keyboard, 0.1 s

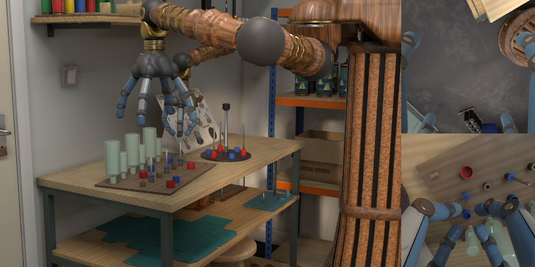R -82 386 2113, -4 100 -3, -100 -4 0, 37, tips 0 -28 179, 28 0 179, 0 29 179, -29 0 178. L -127 222 1491, 0 100 0, 27 0 96, 195, tips 0 110 179, 110 0 179, 0 -110 179, -110 0 179. Base. Camera 1357, 0 18 98, 100 0 0

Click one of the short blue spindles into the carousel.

R> f4 s1 x6 thumb 0 4 1 index -3 0 0 middle 0 -3 0 ring 4 0 0
